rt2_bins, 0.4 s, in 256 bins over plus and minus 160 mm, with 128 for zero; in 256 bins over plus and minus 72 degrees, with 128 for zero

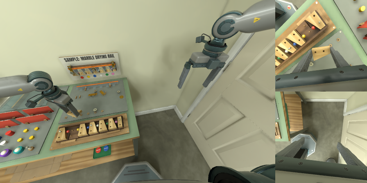R 474 -321 278, 0 0 -100, 0 -100 0, 128. L 474 386 90, 2 0 -100, 38 93 1, 69. Base. Camera 135 -5 599, 70 -5 -72, -7 -100 0

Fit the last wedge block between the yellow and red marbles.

0 128 128 128 128 128 128 0 67 122 126 128 128 48 137 128 128 128
